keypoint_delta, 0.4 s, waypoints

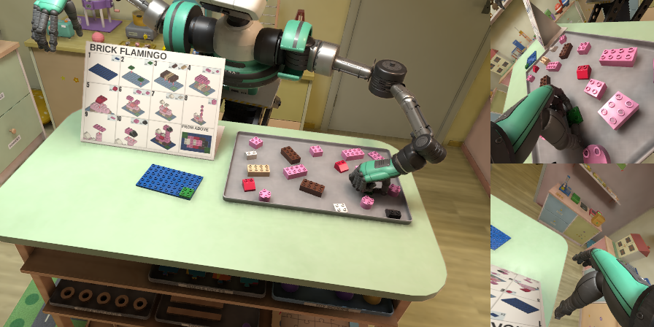R -454 393 964, 0 100 0, -29 0 -96, 96, tips 15 -12 123, 21 106 124, 4 106 125, -13 107 122, -28 104 102. L 395 697 759, 0 100 0, 95 0 -31, 19, tips 17 -20 107, 18 -64 108, 6 -44 75, -10 -41 66, -22 -39 59. Base. Camera 1499, 5 63 77, 100 -7 0

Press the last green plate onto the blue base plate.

R500500500500500500500501500t500500500 L500500500484500505516500495t500494499i501507497m500500498r500500499l501499499 B500500500
